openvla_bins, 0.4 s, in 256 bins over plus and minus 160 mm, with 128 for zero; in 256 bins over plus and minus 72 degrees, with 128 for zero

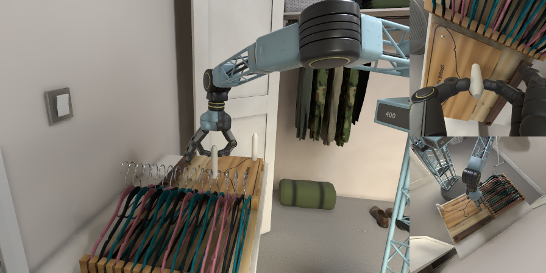R 33 72 1092, -4 96 29, -100 -2 -7, 21, tips 0 -25 157, 30 94 176, 0 19 160, -30 98 175. Base. Camera 541, -1 -96 -30

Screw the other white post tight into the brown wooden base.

173 139 95 128 73 112 11 128 128 128 128 128 128 128 128 128 128 128 128 128 128 128
